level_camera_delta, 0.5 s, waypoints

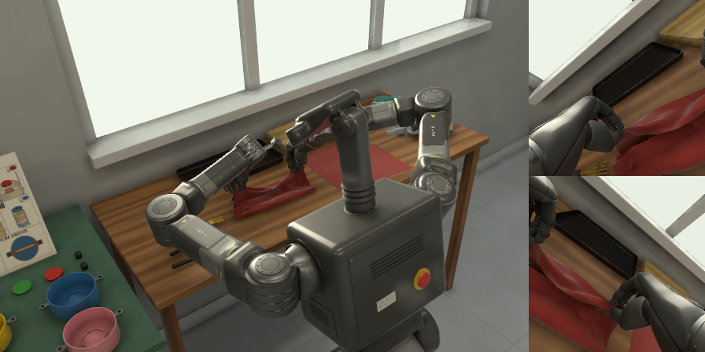R 47 876 1356, -5 100 1, -56 -4 83, 0, tips 15 42 123, 21 55 125, 4 55 124, -13 51 122, -27 53 110. L -128 869 1262, 0 100 6, 57 5 -82, 0, tips 15 -43 123, 21 -56 125, 4 -55 124, -12 -51 122, -28 -53 109. Base. Camera 937, -3 55 83, 100 6 0

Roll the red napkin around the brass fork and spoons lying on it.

R512496480502500502500t500505498i500496498m500500501r500500500l500500500 L515496476503500500501t501495498i500505498m500501499r500499500l500500500 B500500500
